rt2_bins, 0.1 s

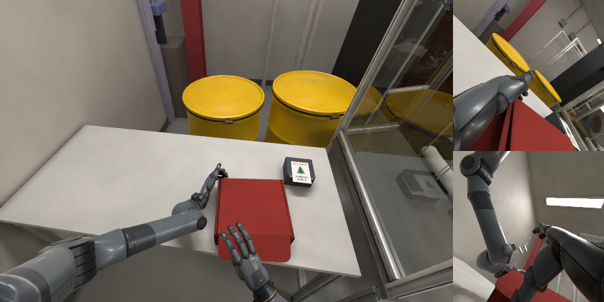R 351 28 123, 73 63 -27, 21 17 96, 96, tips 18 -37 106, 32 130 106, 6 131 107, -20 130 104. L 610 52 97, 34 -94 -9, -94 -35 6, 0, tips 67 -95 79, 27 -81 104, 6 -85 111, -16 -81 106. Base. Head 7 46. Camera 130 9 769, 69 8 -72, 12 -99 0

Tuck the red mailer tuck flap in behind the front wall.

0 129 129 129 128 128 126 0 128 128 128 128 128 128 128 128 128 128 128 128 128 128 128 128 128 128 255 128 128 128 128 128 128 128 128 128 128 128 128 128 128 128 128 128
